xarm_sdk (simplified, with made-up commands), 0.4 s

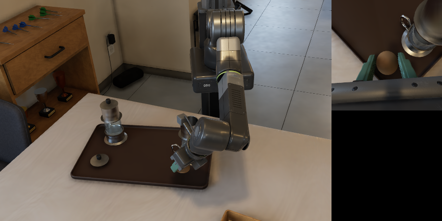R 699 -188 59, -43 -36 -83, -63 77 0, 44. Camera 1516 -164 822, -82 -6 -57, -1 100 -8
arm.set_servo_cartesian([699.5, -188.4, 58.8, -179.9, -34.1, -140.7])
arm.set_gripper_position(338)

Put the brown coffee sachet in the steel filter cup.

arm.set_servo_cartesian([692.6, -187.0, 148.7, -179.9, -34.0, -135.6])
arm.set_gripper_position(313)
